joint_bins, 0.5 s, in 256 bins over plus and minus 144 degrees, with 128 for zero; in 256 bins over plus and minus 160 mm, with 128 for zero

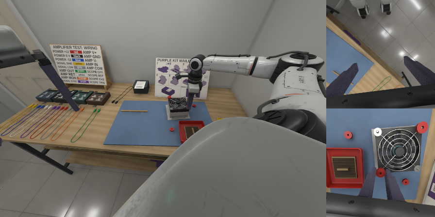R joints 31 93 -40 100 91 -81 152, 358 -532 108, 0 0 -100, 58 -81 0, 25. L joints 125 11 -98 77 124 -97 66, 441 15 363, 0 0 -100, 0 100 0, 128. Torso joints 395. Base. Head -47 43. Camera 127 -60 550, 50 -53 -68, -73 -69 0

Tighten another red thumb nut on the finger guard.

128 128 128 128 128 128 129 79 128 128 128 128 128 128 128 255 128 128 128 128 128 128
